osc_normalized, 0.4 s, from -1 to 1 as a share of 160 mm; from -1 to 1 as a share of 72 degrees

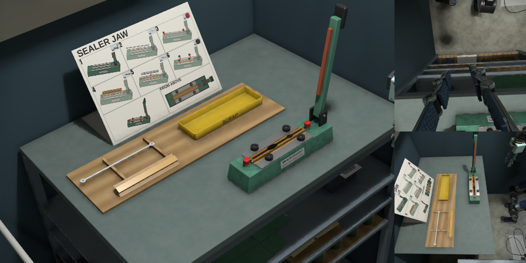R 399 10 171, 0 0 -100, -40 92 -1, 36. Base. Camera -469 932 1151, 72 -32 -61, -45 -89 -8

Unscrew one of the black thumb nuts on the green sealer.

[0.001, 0.002, -0.002, 0.000, 0.000, 0.000, 0.48, 0.043, 0.030, 0.005]
